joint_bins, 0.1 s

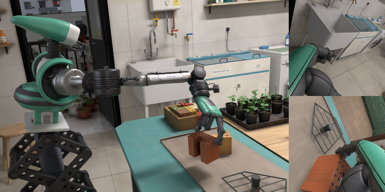R joints 119 71 -115 66 58 -93 69, 468 -665 914, -35 -5 -93, 14 -99 0, 87, tips 16 -3 125, 23 101 126, 6 96 125, -10 41 58, -21 40 53. L joints 5 50 84 131 78 -102 79, 323 485 1175, 76 -47 -45, -50 -87 7, 96, tips 15 12 123, 21 -106 124, 4 -106 125, -13 -107 122, -28 -104 102. Torso joints 187. Base. Camera -53 -1352 1324, 38 88 -28, 90 -42 -8

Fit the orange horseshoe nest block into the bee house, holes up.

133 128 132 139 126 122 123 190 128 127 128 128 128 128 128 128 128 128 128 128 128 128 128 128 128 128 128 128 128 128 255 128 128 128 128 128 128 128 128 128 128 128 128 128 128 128 128 128 128 128
